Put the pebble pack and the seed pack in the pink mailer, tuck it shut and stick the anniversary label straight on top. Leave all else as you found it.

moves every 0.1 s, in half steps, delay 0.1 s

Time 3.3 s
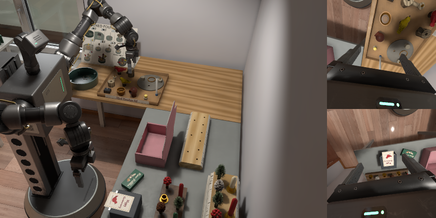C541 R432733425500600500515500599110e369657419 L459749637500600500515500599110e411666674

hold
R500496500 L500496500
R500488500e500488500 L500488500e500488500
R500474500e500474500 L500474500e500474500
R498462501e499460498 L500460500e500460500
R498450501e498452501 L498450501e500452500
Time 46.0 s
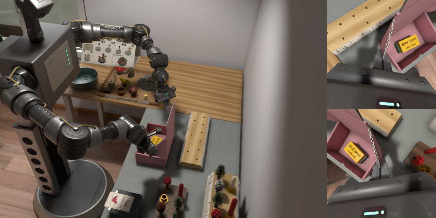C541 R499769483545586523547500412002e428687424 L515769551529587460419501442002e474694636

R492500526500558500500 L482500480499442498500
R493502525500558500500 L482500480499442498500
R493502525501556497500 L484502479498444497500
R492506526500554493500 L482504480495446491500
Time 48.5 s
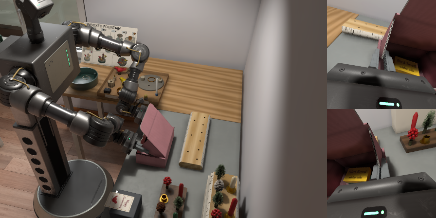C541 R490780493590538479478500403002e441708457 L502780545590537479477500403014e475703599

L453492511
L442490515
L450490526504500502500
L477492548512502505500
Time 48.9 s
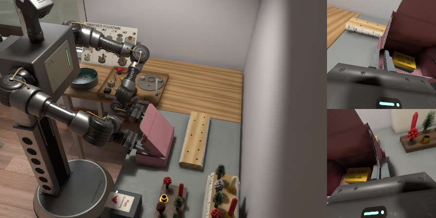C541 R490780493590538479478500403002e441708457 L493779548590537479477500403014e473709605

L508492574520504511500
L531486598525506520500
L545474590520508527500
L552460553511510526500e529342522
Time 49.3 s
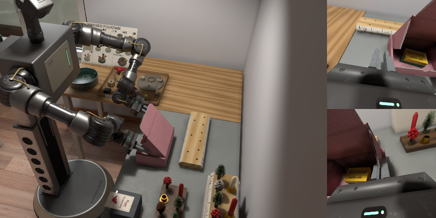C541 R490780494590538479478500403002e441708457 L496776564584551482473511404014e475701624

L554450517504514523500e523314484
L562438492500518521500e506340510
L568424470498528517500e485400571
R498500501 L571412450497538511540e476454602
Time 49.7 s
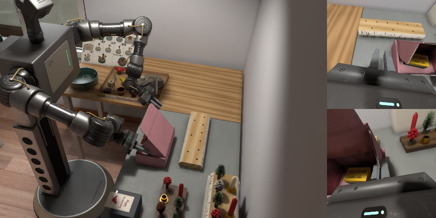C541 R490780493590538479478499403002e441708457 L506767565576561476463509408014e478676623

L568406438500548507540e476488595
L558410425504556507540e481498564
L544420412509564508540e492482518
L523434399514570513540
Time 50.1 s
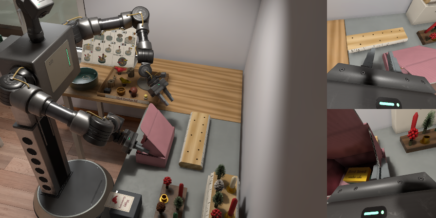C541 R490780494590538479477499403002e441708457 L518750553560565454435507424043e474670639

L496456396517572518540
L469478393518570527528
L444496391515568533500
L429508389510562538500
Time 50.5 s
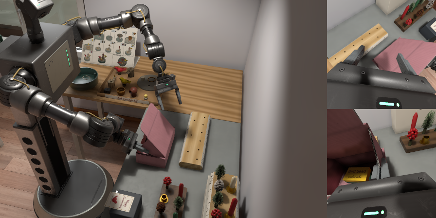C541 R490780494590538479477499403002e440709457 L515743531520578441405500468092e476662624

L421516386506554538500
L424518392499546535500
L437514407495536528500
L450514437493524520500
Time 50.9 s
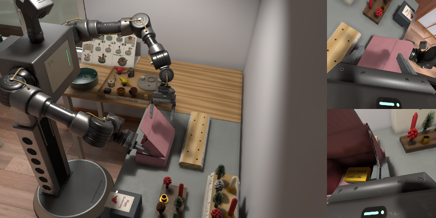C541 R490780493590538479478499403002e440709457 L501745510483579441402478499092e477667602

L456516472
L460524498
L464532509
L468540509
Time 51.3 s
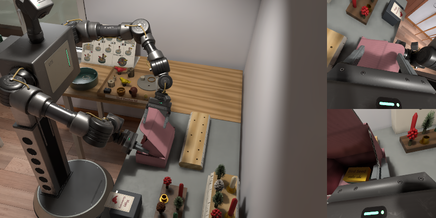C541 R489780494590537479478499403002e440709457 L494750507477577440403474504092e478671601

L475546505e501518502
L484550505e502524499
L492554502501500502500e502532492
L503554501502500503500
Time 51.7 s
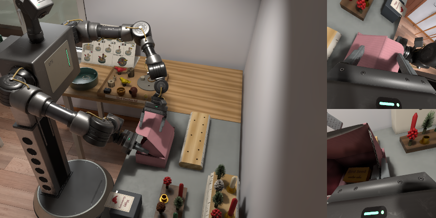C541 R490781493591537479478499403002e441708457 L490758508476576440404473504092e478675601

L515552498503500505500
L524550498504500507500
L532546495504500511500
L534538494505500513500
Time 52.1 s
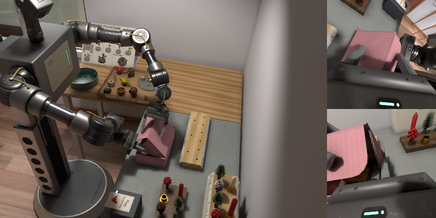C541 R490780493590538479477499403002e441708457 L493766507471576442406467504093e477683595

L531534494505500513500
L523524496503498510500
hold
L507506500501498502500
